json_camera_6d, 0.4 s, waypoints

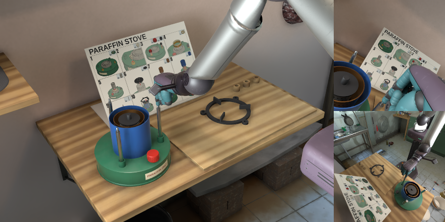R -24 -27 1225, -20 64 74, -42 -74 52, 0, tips 21 44 80, 17 46 124, 6 43 74, -10 40 66, -22 39 60. Base. Camera 868, -4 -83 -56
{"arm": {"position": [-0.024, -0.027, 1.225], "rotation": [-0.885, 0.208, -0.416, -0.420, -0.740, 0.525], "gripper": 0.000, "thumb": [0.021, 0.044, 0.080], "index": [0.017, 0.046, 0.124], "middle": [0.006, 0.043, 0.074], "ring": [-0.010, 0.040, 0.066], "little": [-0.022, 0.039, 0.060]}, "base": [0.000, 0.000, 0.000]}

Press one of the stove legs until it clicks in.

{"arm": {"position": [-0.021, -0.011, 1.232], "rotation": [-0.885, 0.214, -0.413, -0.426, -0.730, 0.535], "gripper": 0.000, "thumb": [0.021, 0.044, 0.080], "index": [0.017, 0.049, 0.125], "middle": [0.006, 0.043, 0.075], "ring": [-0.010, 0.040, 0.066], "little": [-0.022, 0.039, 0.059]}, "base": [0.000, 0.000, 0.000]}
